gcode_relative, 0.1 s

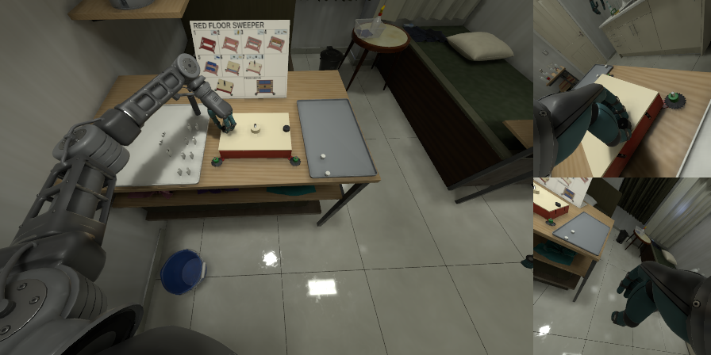R 450 -408 1076, 0 0 -100, 95 30 0, 36, tips 15 21 124, 24 72 126, 6 72 125, -10 41 66. L 582 431 916, 1 0 -100, -7 100 0, 19, tips 16 -30 124, 24 -63 125, 6 -65 125, -10 -43 56. Base. Head 29 61. Camera 216 32 1443, 42 23 -88, 49 -87 0

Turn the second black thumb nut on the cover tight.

T1 G91 G1 X0.0 Y0.0 Z0.0 A0.0 B0.0 C0.0 S36.2
T2 G91 G1 X-0.2 Y-0.3 Z0.6 A-0.2 B0.2 C-2.9 S4.2
